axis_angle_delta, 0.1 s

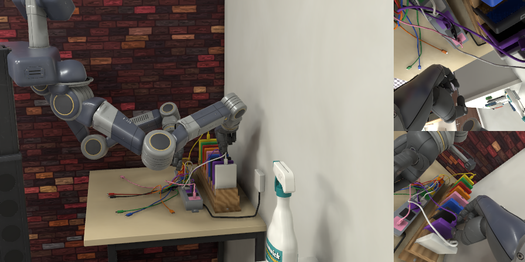R 593 -206 185, 10 6 -99, 23 97 9, 8, tips 15 31 124, 16 63 125, 7 44 74, -10 41 65, -22 39 60. L 434 -203 191, -22 -97 5, 15 2 99, 10, tips 17 -29 106, 17 -65 108, 6 -43 74, -10 -41 66, -22 -39 59. Base. Camera -228 -1751 739, 41 88 -26, 91 -42 -1

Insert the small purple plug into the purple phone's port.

right position: -0.2 0.1 -0.1; rotation: -0.30 -0.94 0.16 3.1; gripper: 0.8; thumb: 0.0 0.0 0.0; index: 0.0 0.1 0.0; ring: 0.0 0.0 0.0; little: 0.1 0.0 0.0
left position: 0.0 0.0 0.0; thumb: 0.1 0.1 0.0; index: 0.0 0.0 0.0; middle: 0.0 0.0 0.0; ring: 0.0 0.0 0.0; little: 0.0 0.0 0.0
base: 0.0 0.0 0.0
